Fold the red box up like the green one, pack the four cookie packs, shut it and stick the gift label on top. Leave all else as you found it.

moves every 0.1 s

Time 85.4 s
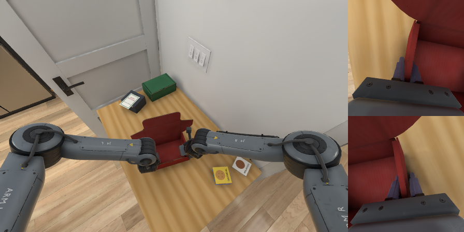C555 R518690331488592538595500530023e584583282 L470690315488591539595500530013e417585287 E504555

hold
hold
R502518499
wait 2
R502514499503500499492
R502509499
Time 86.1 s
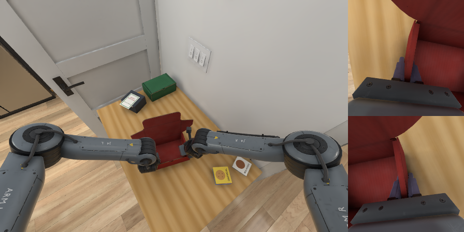C555 R518690331487592538595501531016e584582282 L471690315488591539595500530013e417585287 E504555

R502504499
R502500499503501500500 L500502501
R503496497503504501500 L500499507502504500500
R505494497502508501500 L501497513502509500500
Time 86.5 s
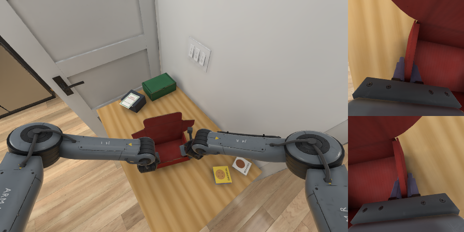C555 R519689330490591540597500526013e585582282 L471689317490591541597499525013e417584287 E504555

R506494498501511500500 L502497519501511501500
R507497497501513500500 L503498521500513501500
R507499496500513501500 L504500521500513500500
R507500496500513501500 L505501520500513500500
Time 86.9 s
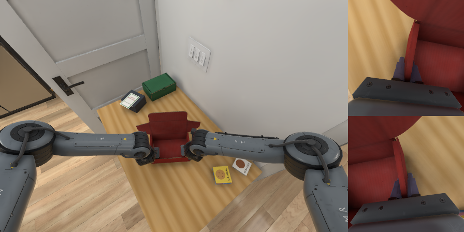C555 R523688329498591542600499505013e585583282 L473688326498590543600500505013e414581287 E504555

R505502496500512501500 L505503519500512500500
R504504497500510501519 L504505516500510500519
R502503498 L502504509
hold
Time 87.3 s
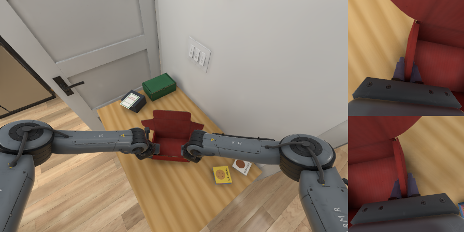C555 R524689328503591542600500493013e583586282 L474689331503590543600500493014e413580286 E504555

hold
R500500499501499500500 L500502500
L500502499500500500500
R500501500500500500500
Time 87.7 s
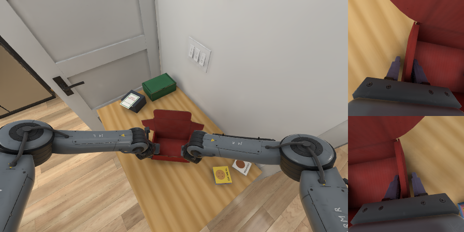C555 R524689328503591542600500494032e583586282 L474689331503590543600500493032e413580286 E504555

R500500500 L500501499
R500497500 L500498499
R500486500e502489501 L500486499e499490501
R500474500e505482502 L500473500e497481500
